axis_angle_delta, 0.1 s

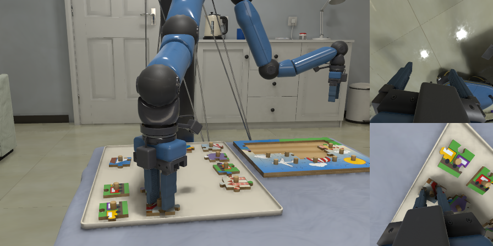R 344 -768 25, 0 0 -100, -99 11 0, 29. L 473 427 72, 0 0 -100, 0 -100 0, 94. Base. Camera 698 -1242 322, -52 82 -24, 85 53 0

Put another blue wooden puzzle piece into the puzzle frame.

right position: 0.0 0.0 0.0; gripper: 0.0
base: 0.0 0.0 0.0
